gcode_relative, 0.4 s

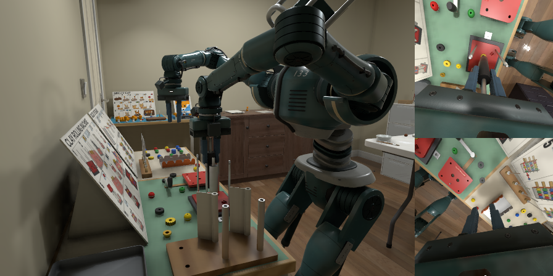R 455 -250 226, 0 0 -100, 87 -50 0, 26. L 406 47 145, -1 0 -100, -100 -1 1, 24. Base. Camera 633 746 372, -29 -93 -22, -95 30 -1

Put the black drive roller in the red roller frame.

T2 G91 G1 X0.6 Y0.4 Z-10.6 A0.0 B0.0 C0.0 S0.3
